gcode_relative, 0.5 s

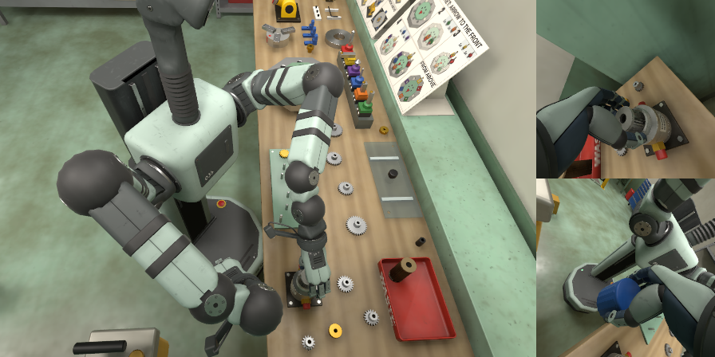R 360 -256 181, 0 0 -100, -91 41 0, 51, tips 12 6 105, 18 69 105, 3 70 105, -10 65 102. L 486 -120 94, -1 0 -100, -78 63 1, 52, tips 13 -7 104, 17 -71 105, 3 -72 105, -10 -71 102. Base. Camera 504 -369 845, -28 49 -83, 84 54 4

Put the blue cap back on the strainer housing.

T1 G91 G1 X45.6 Y49.1 Z-3.9 A-0.2 B-0.1 C14.5 S36.5
T2 G91 G1 X-4.8 Y59.2 Z53.1 A0.0 B0.0 C0.0 S56.4
T2 M100 (thumb) -0.1 2.8 0.0
T2 M100 (index) 0.1 -1.4 0.0
T2 M100 (middle) 0.0 -2.5 0.0
T2 M100 (ring) 0.0 -2.7 0.1
